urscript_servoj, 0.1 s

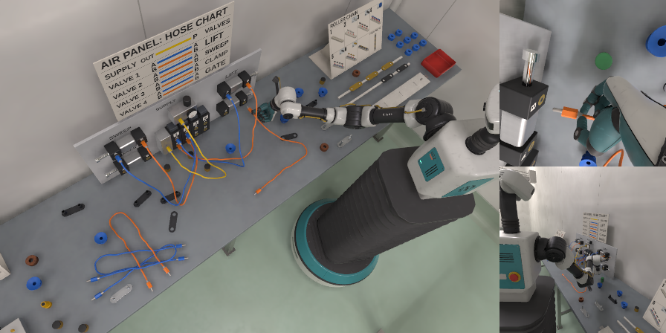R joints 24 29 72 22 -71 162, 574 -501 945, 89 1 -46, -44 -24 -87, 0, tips 17 36 107, 19 53 109, 7 45 62, -10 43 56, -22 42 51. Torso joints 462. Base. Camera 889 374 2301, -17 -40 -90, -98 17 11
servoj([0.4214, 0.5045, 1.2603, 0.3917, -1.2357, 2.8272])
rq_move(255)
set_thumb([0.017, 0.036, 0.107])
set_index([0.019, 0.053, 0.109])
set_middle([0.007, 0.045, 0.062])
set_ring([-0.010, 0.043, 0.056])
set_little([-0.022, 0.042, 0.051])
set_torso([0.462])
set_base([0.000, 0.000, 0.0000])

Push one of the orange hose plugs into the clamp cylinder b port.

servoj([0.4455, 0.5141, 1.2056, 0.4056, -1.2097, 2.7992])
set_thumb([0.018, 0.043, 0.103])
set_index([0.020, 0.046, 0.104])
set_middle([0.007, 0.044, 0.063])
set_ring([-0.010, 0.043, 0.055])
